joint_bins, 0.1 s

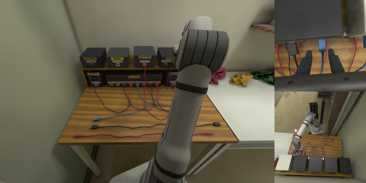R joints 40 21 78 7 63 -22, 547 -380 1014, 30 -11 -95, -35 -94 0, 34. Torso joints 319. Base. Head -21 41. Camera 2 119 1359, 70 -27 -66, -36 -93 0

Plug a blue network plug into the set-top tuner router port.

122 126 129 124 136 136 78 128 128 128 128 128 128
